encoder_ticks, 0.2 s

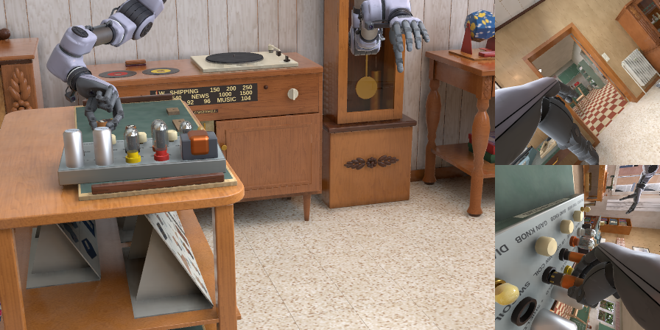R joints 20 39 66 93 -69 -144, 578 -457 117, 80 7 -59, -14 99 -6, 16, tips 16 32 124, 22 64 125, 5 63 125, -12 43 56, -28 41 51. L joints -17 3 135 0 -45 0, 455 281 250, 59 4 -80, -80 5 -59, 96, tips 15 12 123, 26 -105 124, 5 -106 125, -16 -106 122, -40 -102 103. Torso joints 609. Base. Camera 2304 -29 573, -95 -4 -31, -4 100 -2
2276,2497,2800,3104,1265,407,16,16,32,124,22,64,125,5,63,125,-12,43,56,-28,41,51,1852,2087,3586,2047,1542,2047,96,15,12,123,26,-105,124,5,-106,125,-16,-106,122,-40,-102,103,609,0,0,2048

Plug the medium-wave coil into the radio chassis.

2275,2497,2800,3104,1265,407,1,20,70,104,20,42,117,5,45,115,-12,43,56,-28,41,51,1852,2087,3586,2047,1542,2047,96,15,12,123,26,-105,124,5,-106,125,-16,-106,122,-40,-102,103,609,0,0,2048
